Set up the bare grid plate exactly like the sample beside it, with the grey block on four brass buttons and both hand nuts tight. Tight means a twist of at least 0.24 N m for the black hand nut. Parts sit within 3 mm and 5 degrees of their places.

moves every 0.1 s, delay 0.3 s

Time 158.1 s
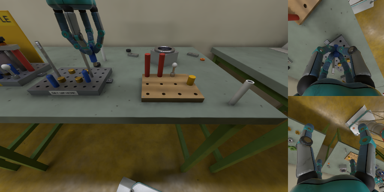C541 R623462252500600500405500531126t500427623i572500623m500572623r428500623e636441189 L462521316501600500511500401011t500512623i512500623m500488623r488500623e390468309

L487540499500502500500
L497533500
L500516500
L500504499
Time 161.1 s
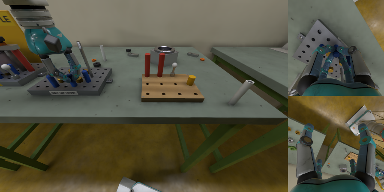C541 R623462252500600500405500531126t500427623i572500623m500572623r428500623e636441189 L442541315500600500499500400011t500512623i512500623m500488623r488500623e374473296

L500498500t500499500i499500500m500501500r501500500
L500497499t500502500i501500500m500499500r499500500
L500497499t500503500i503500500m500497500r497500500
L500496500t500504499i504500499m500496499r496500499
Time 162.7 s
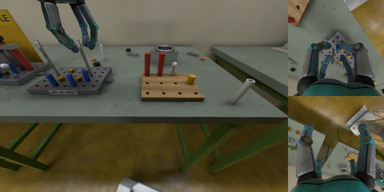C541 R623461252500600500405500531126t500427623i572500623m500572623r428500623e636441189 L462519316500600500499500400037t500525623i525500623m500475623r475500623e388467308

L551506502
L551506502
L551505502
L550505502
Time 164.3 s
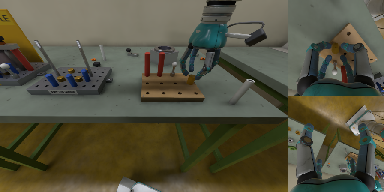C541 R623461252500600500405500531126t500427623i572500623m500572623r428500623e636441189 L541541321500600499498499400037t500525623i525500623m500475623r475500623e469481311

hold
hold
hold
L500498500t500495500i495500500m500505500r505500500
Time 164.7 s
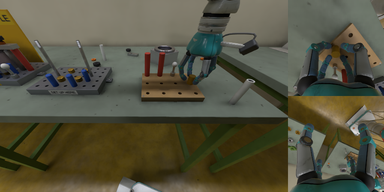C541 R623461252500600500405500531126t500427623i572500623m500572623r428500623e636441189 L541544321500600500498500400037t500525623i525500623m500475623r475500623e469483311

hold
Lm500505500
Lt500495500i495500500m500505500r505500500
Lt500496500i495500500m500505500r505500500
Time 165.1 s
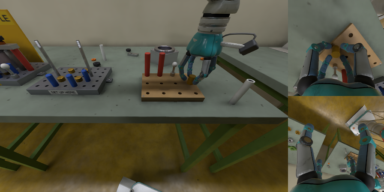C541 R623461252500600500405500531126t500427623i572500623m500572623r428500623e636441189 L541544321500600500498500400034t500523623i523500623m500476623r476500623e469483310

Lt500496500i495500500m500505500r505500500
Lt500495500i495500500m500506500r505500500
L500497499i495500500m500501499r501500500
L500491499i497500500m500500499
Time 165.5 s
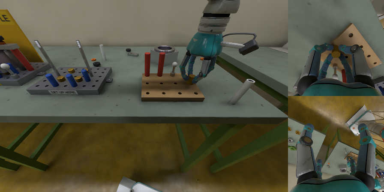C541 R623461252500600500405500531126t500427623i572500623m500572623r428500623e636441189 L541544321500600500498500400023t500518623i518500623m500482624r482500623e469483310

L498483499t500497498i493500497m500509496r508500496
L490474499t500493496i488500493m500516493r515500493
L479469500
L466474499t500492496i488500493m500515493r515500493
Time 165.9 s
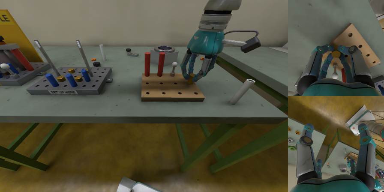C541 R623461252500600500405500531126t500427623i572500623m500572623r428500623e636441189 L541542321500600500498500400020t500515624i515500624m500482624r482500624e469483311

L455484498t500491496i486500493m500516492r516500492
L450489498t500490495i485500492m500518491r518500491
L450489498500500500500
L450489497
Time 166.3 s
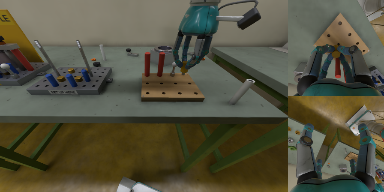C541 R623461252500600500405500531126t500427623i572500623m500572623r428500623e636441189 L529531320500600500498500400017t500514623i514500623m500484623r484500623e460477316

L450489497
L450489498
L451489498
L450489497
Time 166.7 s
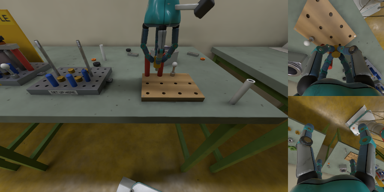C541 R623461252500600500405500531126t500427623i572500623m500572623r428500623e636441189 L507528319501600500498500400017t500514623i514500623m500484623r484500623e437476321

L450489498
L450490498
L450489498
L450489498
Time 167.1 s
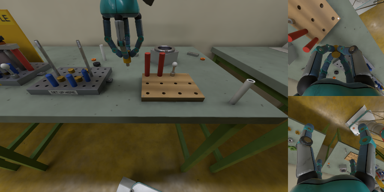C541 R623461252500600500405500531126t500427623i572500623m500572623r428500623e636441189 L488524319501600500498500400017t500514623i514500623m500484623r484500623e415473319

L450489498
L450489497
L450489497
L450489498
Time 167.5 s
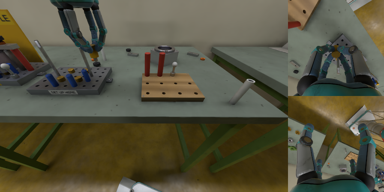C541 R623461252500600500405500531126t500427623i572500623m500572623r428500623e636441189 L465520318500600500498500400017t500514623i514500623m500484623r484500623e393468311

L450489498i485499492m499518491r518499491
L450489498i485499492m499518491r518499491
L450490498501500501500i485499492m499518491r518499491
L450494497i485499492m499518491r518499491
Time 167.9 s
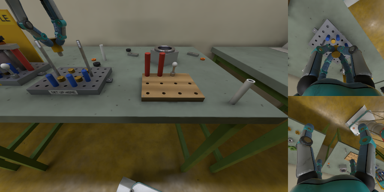C541 R623461252500600500405500531126t500427623i572500623m500572623r428500623e637441189 L443516317500600499498499400017t500514623i514500623m500484623r484500623e374460295

L453502497i485499492m498518491r518499491
L465519498i485499492m498518491r518499491
L478536500i485499492m498518491r518499490
L490546500i485498492m498518491r518498490
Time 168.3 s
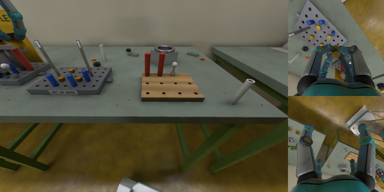C541 R623461252500600500405500531126t500427623i572500623m500572623r428500623e637441189 L419513315500600500498500400017t500514623i514500623m500484623r484500623e363449274

L497546500i485498492m498518491r518498490
L500531499i485498492m498518491r517498491
L500514499i485498492m498518491r517498491
L500504499i485498492m498518491r517498491
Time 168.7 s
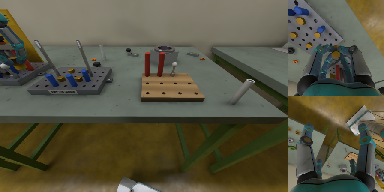C541 R623461252500600500405500531126t500427623i572500623m500572623r428500623e637441189 L411530315500600500498500400017t500514622i514500623m500484623r484500623e362448269

Li485498492m498518491r517498491
L500499500i486498492m498518491r517498491
Li486498492m498518491r517498491
Li486498492m498518491r517498491
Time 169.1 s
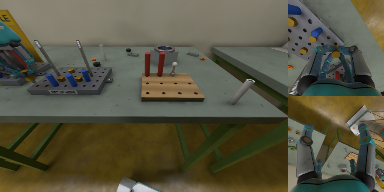C541 R623461252500600500405500531126t500427623i572500623m500572623r428500623e636441189 L411537315500600500498500400017t500514622i514500623m500484623r484500623e362452273

Li486498493m498518491r517498491
L501498499i486498493m498518491r517498491
L502501499i486498493m498518491r518498491
L502504498i486498492m498518491r518498490
L501504498i486498492m498518491r518498490
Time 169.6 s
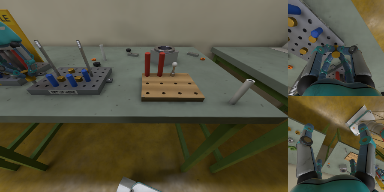C541 R623461252500600500405500531126t500427623i572500623m500572623r428500623e637441189 L411537315500600500498500400017t500514622i514500623m500484623r484500623e362452273

L500502499i486498492m498518490r518498490
L499500500i486498493m498518491r518498491
L499500500i486498493m498518491r518498491
Li486497493m498518491r518498490
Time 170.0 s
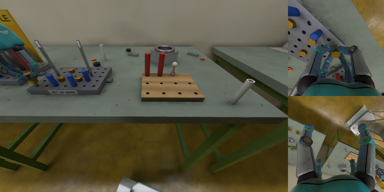C541 R623461252500600500405500531126t500427623i572500623m500572623r428500623e637441189 L411540315500600500498500400017t500514622i514500623m500484623r484500623e362453274

L500499501t500491495i486497492m498518490r518497490
L500499500i486497492m498518490r518497490
L500500499i486497492m498518490r518497490
L500500499i486497493m498518491r518497491
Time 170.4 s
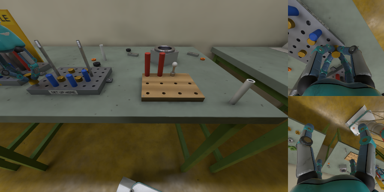C541 R623461252500600500405500531126t500427623i572500623m500572623r428500623e637441189 L411540315500600500498500400017t500514622i514500623m500484623r484500623e362454274

L500500499i487497493m498518491r518497490
Li487497493m497518491r518497490
L500499500i487497493m497518491r518497491
Li487497493m497518491r518497491
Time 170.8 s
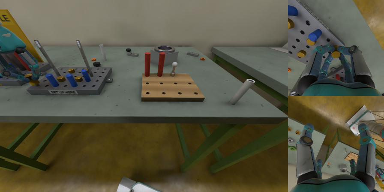C541 R623461252500600500405500531126t500427623i572500623m500572623r428500623e637441189 L411541315500600500498500400017t500514622i514500623m500484623r484500623e362454274

Li487497493m497518491r518497491
L500499499t499492496i487497493m497518491r518497490
L500502499i487497493m497518491r518497490
L500506499i487497493m497518490r518497490
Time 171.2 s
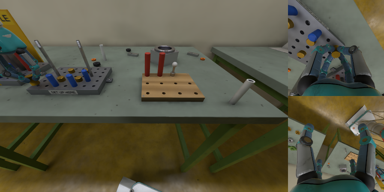C541 R623461252500600500405500531126t500427623i572500623m500572623r428500623e637441189 L411541315500600500498500400017t500513622i514500623m500484624r484500623e362454274

Li487497493m497518490r518497490
L500500500i487497493m497518490r518497490
Li487497493m497518491r518497490
Li487497493m497518491r518497490
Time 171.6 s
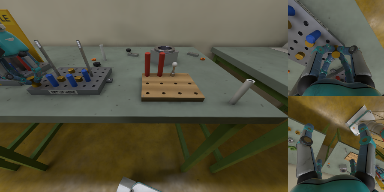C541 R623461252500600500405500531126t500427623i572500623m500572623r428500623e636441189 L411543315500600500498500400017t500514622i514500623m500484623r484500623e362455275

Lt500494497i490498495m498514494r514498493
Lt500498499i497499499m499505498r505499498
L500499500t500501500i501500500m500499500r499500500
L500498500t500502500i502500500m500498500r498500500
Lt500503500i503500500m500497500r497500500
L500496500t500504500i504500500m500496500r496500500
L500492500t500507500i508500500m500493499r493500499
L500476499t500507500m500495499r495500499
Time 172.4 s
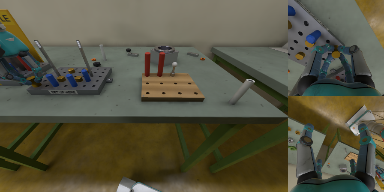C541 R623461252500600500405500531126t500427623i572500623m500572623r428500623e636441189 L411543315500600500498500400020t500515623i515500623m500482624r482500623e362455275

L500460499m500497500r497500500
L499451499
L501449500
L509451502499498500500
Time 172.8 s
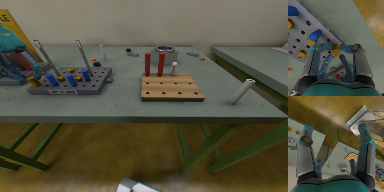C541 R623461252500600500405500531126t500427623i572500623m500572623r428500623e637441189 L411538315500600500498500400032t500522623i521500623m500477623r477500623e362453273

L520456503499496500500
L534472505500494500500
L545489507500491500500e512523543
L550499508500490499500e521524550
